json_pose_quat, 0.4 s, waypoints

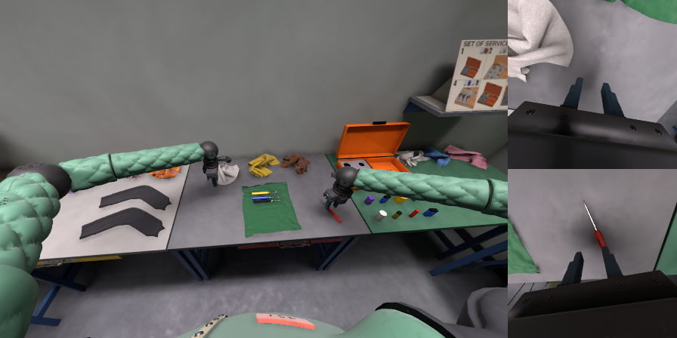R 579 -430 869, 0 0 -100, 14 -99 0, 35. L 763 142 898, -1 0 -100, -100 0 1, 35. Base. Head -5 44. Camera 145 -10 1582, 71 -6 -70, -9 -100 0
{"right": {"position": [0.579, -0.430, 0.869], "rotation": [0.000, -0.997, -0.071, 0.000], "gripper": 0.035}, "left": {"position": [0.763, 0.142, 0.898], "rotation": [0.002, 0.705, -0.709, -0.003], "gripper": 0.035}, "base": [0.000, 0.000, 0.000], "head": [-0.088, 0.767]}

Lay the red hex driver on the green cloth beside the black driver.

{"right": {"position": [0.570, -0.454, 0.853], "rotation": [-0.001, -0.986, -0.165, 0.000]}}
